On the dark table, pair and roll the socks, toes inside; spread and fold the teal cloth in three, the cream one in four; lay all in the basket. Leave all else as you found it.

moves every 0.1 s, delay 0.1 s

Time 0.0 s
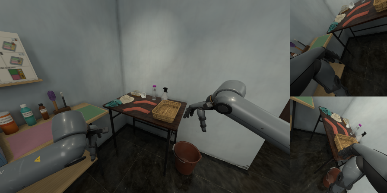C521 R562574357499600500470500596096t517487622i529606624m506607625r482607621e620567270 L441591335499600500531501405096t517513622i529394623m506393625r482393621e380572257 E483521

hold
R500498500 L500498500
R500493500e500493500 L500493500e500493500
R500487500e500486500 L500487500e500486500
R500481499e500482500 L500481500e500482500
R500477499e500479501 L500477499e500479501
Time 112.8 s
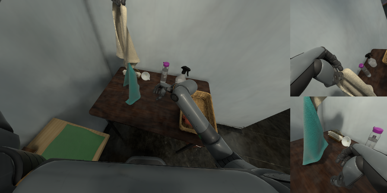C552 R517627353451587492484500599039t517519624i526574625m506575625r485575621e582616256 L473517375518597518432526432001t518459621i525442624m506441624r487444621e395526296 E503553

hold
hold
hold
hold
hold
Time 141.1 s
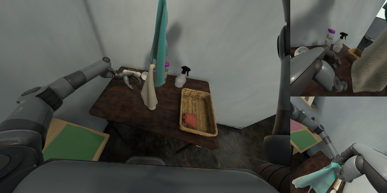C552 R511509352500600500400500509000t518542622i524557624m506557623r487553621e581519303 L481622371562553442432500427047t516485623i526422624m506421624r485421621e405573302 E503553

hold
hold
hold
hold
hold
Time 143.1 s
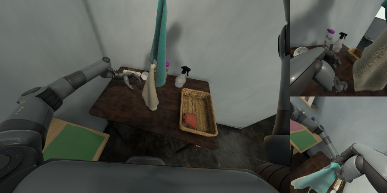C552 R511508351499600500400499510000t518542622i524557624m506557623r487553621e581519303 L481622370561552440430500428047t516485623i526422624m506421624r485421621e405573303 E503553

R499493493500501501500 L505498495499505499500
R498492492500502502500 L506498493498506498500r500501500
R497490490500502502500e505496495 L507498492498508498500
R497489487500502502500e506494494 L507498490498509498500t500499500
R497488486500503502500 L508498490497509498500
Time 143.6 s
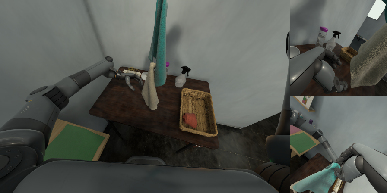C553 R510503346496600500401496513000t517542622i524557624m506557623r487553621e583517301 L484621366554548431421500438047t516485623i526422624m506421624r485421621e410574305 E503553

R497487486500503503500 L509498489497510498500
R497487487500502503500 L510497489497511498500m500501500
R497487487501502503500 L509498489497511498500m500499500
R497487487501502503500 L509497489497510498500t500496500i500502500m500501500
R497488486500502502500 L510497488496510498500t500499500i500501500r500501500
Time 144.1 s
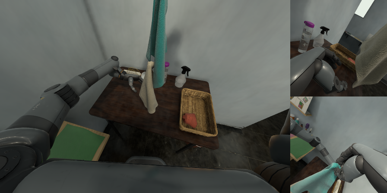C553 R508496339491600502402491517000t517542622i524557624m506557623r487553621e586515299 L489620359541542419411500455046t517484623i526422624m506421624r485421621e419575309 E503553

R496488486500503502500 L511497487496510498500t500497500i500501500
R496488487500503502500 L512496487496511499500t500501500i500499500m500499500
R498490488500502502500 L512495488496511499500i500500501m500501500
R499491490500501502500 L513496487496511499500t500501500i500499500m500499500r500501500
R498492492501501502500 L514496487496511499500i500501500m500501500e522496505
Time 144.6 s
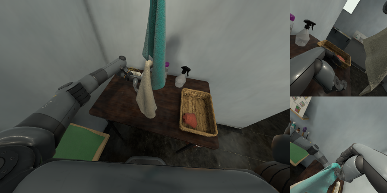C552 R506491332488599502403487522000t517542622i524557624m506557624r487553621e587512297 L495617352525534409404500473044t517483623i526422625m506422624r485422621e430576312 E503553

R498493493 L514495486496511499500m500499500e523495506
R499496496500501501500 L514494486496511499500t501496500i500502500m500501500e524497505
L514494486496511499500t500499500i500501500m500501500
R500500500 L514495487496511499500t500497500i500501500
L513495488497510500500t500501500
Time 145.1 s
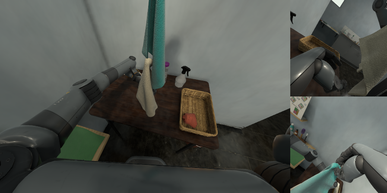C552 R505489330486599503404486523000t517542622i524557624m506557624r487553621e587512297 L502614345506526404400500494041t517481623i526424624m506423624r485423621e443574314 E503553

L512496489497509500500
L510496490497508500500m500501500r500501500
L509497491498506500500
L507497493498505500500
L504498495
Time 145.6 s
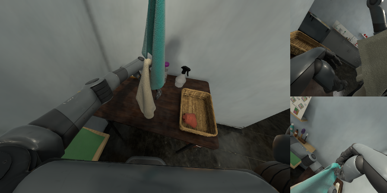C552 R505489330486599503404486523000t517542622i524557624m506557624r487553621e587512297 L507612340493522403400500507042t517482623i526424624m506424624r485424621e452573314 E503553

L501499498500501500500
hold
hold
hold
hold
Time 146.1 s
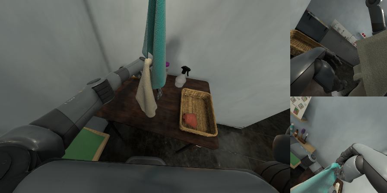C552 R505489330486599503404486523000t517542622i524557624m506557624r487553621e587512297 L507612339492521403400500509042t517482623i526424624m506424624r485424621e454573314 E503553

hold
L500500500
hold
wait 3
L498500498499500500500
L496501494498499500500
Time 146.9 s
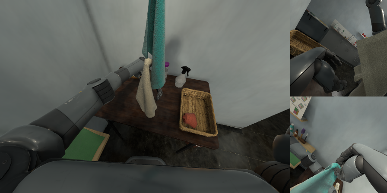C552 R505489330486599503404486523000t517542622i524557624m506557624r487553621e587512297 L507612339492520402400500509042t517482623i526424624m506424624r485424621e453573314 E503553

L493501489497497501500
L490501485495496501500r500501500
L490500482495495500500t500496500i500502500m500501500
L493498481495495500500t500498500m500502500r500501500
L496495483495495500500t500497500m500501500r500501500
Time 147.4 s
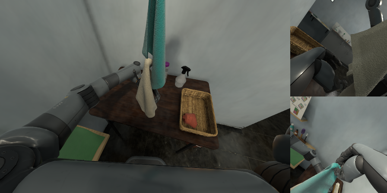C553 R505489330486599503404486523000t517542622i524557624m506557624r487553621e587512297 L504612331498514401400500502039t517481623i526425624m506425624r485425621e436579312 E503553

L499491487496495500500t500501500m500501500
L500488492498496500500t500501500e482505493
L500487495t500501500e487506493
L500488498500499500500e492503496
L500490499500499500500
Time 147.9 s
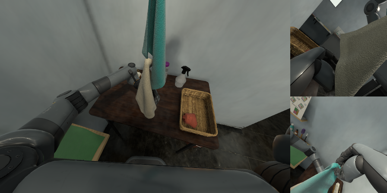C552 R505488330486599503404486523000t517542622i524557624m506557624r487553621e587512297 L504606326504509400400500496038t517481623i526426624m506426624r485425621e423583307 E503553

L499494499
hold
hold
hold
L501500500
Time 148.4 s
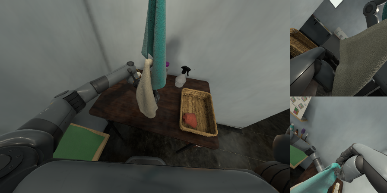C552 R505489330486599503404486523000t517542622i524557624m506557624r487553621e587512297 L503604326505509401400500495038t517481623i526426624m506426624r485425621e422582307 E503553

hold
hold
hold
hold
hold
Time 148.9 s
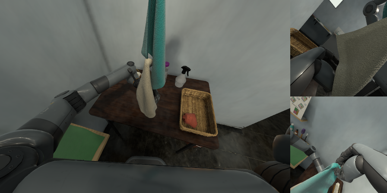C552 R505489330486599503404486523000t517542622i524557624m506557624r487553621e587512297 L504604326505509400400500495038t517481623i526426624m506426624r485425621e422582307 E503553

hold
hold
Lt500498500r500505500
Lt500494499i500503500m500501500
L500499500t500497500m500503500r500503500
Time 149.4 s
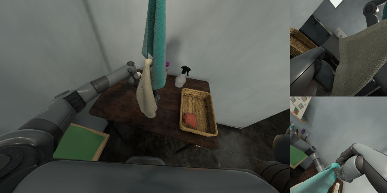C552 R505489330486599503404486523000t517542622i524557624m506557624r487553621e587512297 L504604326505509400400500495036t517479623i526427624m506426624r485429621e422582307 E503553

Lt500497500i500501500m500501500r500502500
Lt500500501i500501500m500501500r500499500
Lt500499500i500501500r500503500
Lt500494499i500504500m500502500r500503500
L500499499t500498500m500504500r500502500
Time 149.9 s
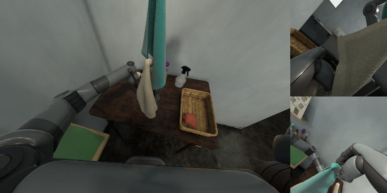C552 R505489330486599503404486523000t517542622i524557624m506557624r487553621e587512297 L504604326505509400400500495031t517476623i526429624m506428624r485431621e422582307 E503553

Lt500501500i500500501m500501500r500501500
Lt500497500i500501500m500501500r500503500
Lt500500501m500501500r500499500
Lt500498500i500503499m500501500r500503500
Lt501494499i500505499m500502500r500503500
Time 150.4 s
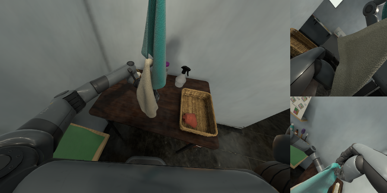C552 R505489330486599503404486523000t517542622i524557624m506557624r487553621e587512297 L504604325505509400400500495025t517473624i525432624m506431624r486433621e422582307 E503553

Lt500498500i500503500m500504500r500502500
Li500499500m500499500r500501500
Lt500496499i500501500m500501500r500502500
Lt499500500i500499500m500499500r500501500
Lt500496499i500502500m500502500r500502500
L500499499t500501501i500500501
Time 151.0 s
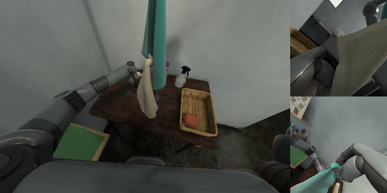C552 R505489330486599503404486523000t517542622i524557624m506557624r487553621e587512297 L504604325505509400400500495018t517469623i525435624m506433624r486437621e422582307 E503553

Lt500499501i500503501m500504501
Li500503500m500504500
Lt500499500i500502500m500501500r500502500
Lt501493498i500504499m500501499r500504500
Lt501490497i500506498m500502499
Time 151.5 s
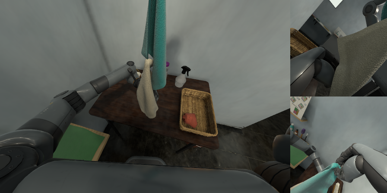C552 R505489330486599503404486523000t517542622i524557624m506557624r487553621e587512297 L504603325505509400400500495012t517466623i525439625m506436624r486440621e421582307 E503553

Lt501488496i499507498m500503499
L500499500r500501500
hold
L500499499t501494498m500501500r500501500
Li500504499
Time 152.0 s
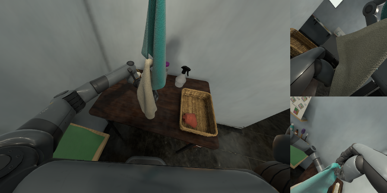C552 R505489330486599503404486523000t517542622i524557624m506557624r487553621e587512297 L504603325505509400400500495002t517459621i524442624m506439623r486443621e421582307 E503553

Lm500501500
Lt501494498r500501500
R499501500500501499500 L503499500501500500500m500502499
R497504500500503499500 L507499501502499500500i500505498
R495507499500505499500 L513499501505499500500t501493498m500501500
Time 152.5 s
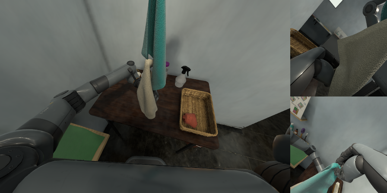C553 R505489330487599504404487525000t517542622i524557624m506557624r487553621e587512297 L505603325506510401400500494001t517459621i524442624m506440623r487444621e422582307 E503553

R493510499500506499500 L518500501507499501500
R491512500499508498500 L522499502509498501500
R490514500499510498500e503497497 L523499504510497501500
R489514500499510498500 L521498506512495501500
R490514499499510498500 L519498507513494501500
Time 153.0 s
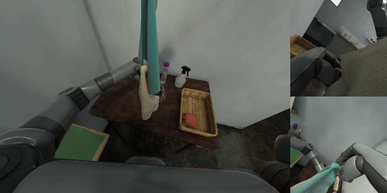C553 R501496330491599504408490538000t517542622i524557624m506557624r487553621e588512296 L515604327509525404400500491001t517458621i525442624m506440624r487444621e426580309 E503553

R489514499499510498500 L516498510514493501500m500502499
R490514500499509498500 L513498511513493502500
R492512500499508498500 L510499509511494502500
R494508500500506499500 L508499507509495502500e495491502
R496504500 L505499504505497501500e497493502
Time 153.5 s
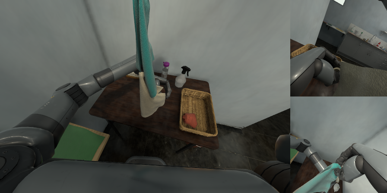C553 R496503330495600503416494553000t517542622i524557624m506557624r487553621e588511296 L523604333518547414402500480001t517458621i525442624m506440623r487444621e426576311 E503553

R499501500
hold
hold
hold
hold
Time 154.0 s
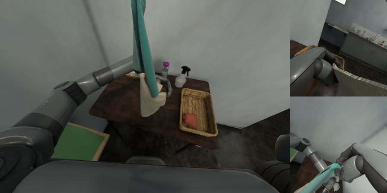C553 R495504331495600503416494554000t517542622i524557624m506557624r487553621e588511296 L524603334519550415402500478001t517458621i525442624m506440623r487444621e425574311 E503553

hold
hold
hold
hold
hold
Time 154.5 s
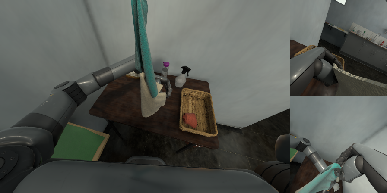C553 R495504331495600503416494554000t517542622i524557624m506557624r487553621e588511296 L524603334519550415402500478001t517458621i525442624m506440623r487444621e425574311 E503553

hold
R500501499499501500500 L498499503501499500500
R501503497499502499500 L497499506502498500500
R501505495500503499500 L494499511503498501500
R501506493500504499500 L491499517503498501500
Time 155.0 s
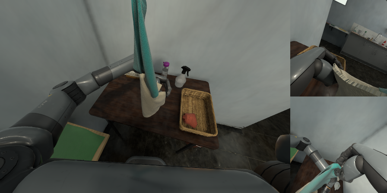C553 R495505330496600503417495556000t517542622i524557624m506557624r487553621e588511295 L523603335520551417403500477001t517458621i525442624m506440623r487444621e424574311 E503553

R503509492499505499500 L489498523505497501500
R504512490499506499500 L486498527506496502500
R505514489498507498500 L482497529507494502500
R507515488498507497500 L478496528508494503500
R508516488498508497500 L473494523508493504500e482486498
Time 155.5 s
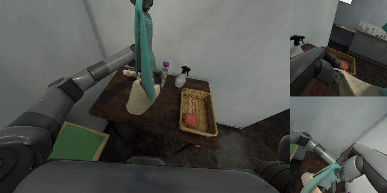C553 R498512324500600501425499566000t517542622i524557624m506557624r487553621e593512292 L514602351525562426405500468001t517458621i525442624m506440623r487444621e422570312 E503553

R510517489498509497500 L469493518509492504500e473486494
R513518490498509496500e512499489 L465492511509492504500e466487489
R515519491497509496500 L461491506509491505500
R517519491497510496500 L457490503509490507500
R518519492497510496500 L456489500509491507500r500501500
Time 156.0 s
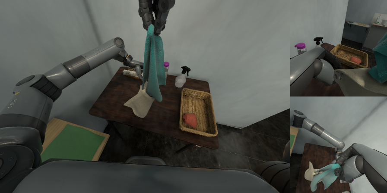C553 R506523319506600496438507578000t516542622i524557624m506557624r487553621e600512287 L493598358530576442412498452000t517458621i525442624m506441623r487444621e403562305 E503553

R518520493496510495500 L457488499508491507500
R518521494496510495500 L458488498508491507500e467477473
R516523495496510496500 L457489495508491508500
R514524496496509496500 L458488492508492509500
R512526498496509495500 L460487488507493509500
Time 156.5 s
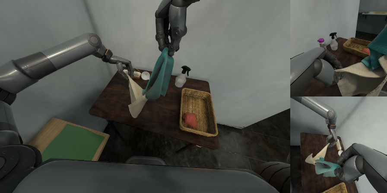C553 R515533316512599488454516587000t516542622i524557624m506557624r487553621e604514283 L472592357527587459422495438000t517458621i525442624m506441623r487445621e388552292 E503553

R510529501495509495500 L461486485507494509500
R508531503494509495500e501503502 L461486482507494510500
R506532504495509496500 L462486479507495510500
R506533504495508496500 L463486478506495510500
R506533505494508496500 L463486477506495510500
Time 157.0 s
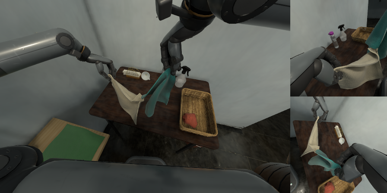C552 R520550317517595476471528591000t516542622i524557624m506557624r487553621e606516283 L449585348514596475431491428000t517458621i525442624m506441623r487445621e377537271 E503553

R506533505494508496500 L463486478506495510500
R506532504495508497500 L464486479505496510500
R506530504495507497500 L467487480504496509500
R505526504495506498500 L472488483504496508500
R504521503496506498500 L476490486503497507500
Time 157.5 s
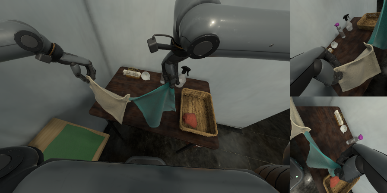C552 R523568319519591462487540591000t516542622i524556624m506557624r487553621e605522287 L429577336499599486440488421000t516458621i525442624m506441623r487445621e377519246 E503553

R504517503497505499500 L480493489502498506500
R502510502 L488496494
hold
L500499500
hold
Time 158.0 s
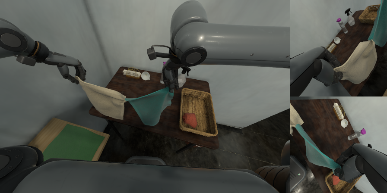C552 R524574320517589458492544590000t516542622i524556624m506557624r487553621e605525289 L422574332492599489443486419000t516458621i525442624m506441623r487445621e381513236 E503553

hold
hold
hold
hold
hold
